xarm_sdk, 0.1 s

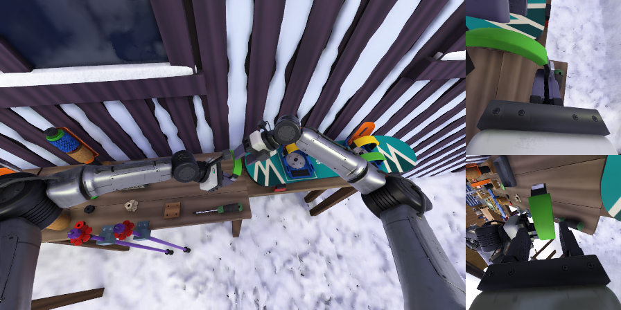R 536 -77 208, 0 70 -71, 0 -71 -70, 52. L 482 -15 145, 0 -71 -71, -100 0 0, 4. Base. Head -6 55. Camera 232 -8 662, 57 -6 -82, -11 -99 0
right.set_servo_cartesian([535.6, -77.3, 208.0, -135.2, 0.2, 0.1])
right.set_gripper_position(473)
left.set_servo_cartesian([481.7, -15.1, 145.0, 179.9, -45.1, -90.0])
left.set_gripper_position(36)
base.move(0.0, 0.0, 0.0)
head.move(-6.1, 55.0)

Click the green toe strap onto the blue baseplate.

right.set_servo_cartesian([535.8, -73.4, 201.9, -134.8, -0.3, -0.4])
left.set_servo_cartesian([481.8, -15.1, 145.1, 179.9, -45.1, -90.0])
left.set_gripper_position(1)
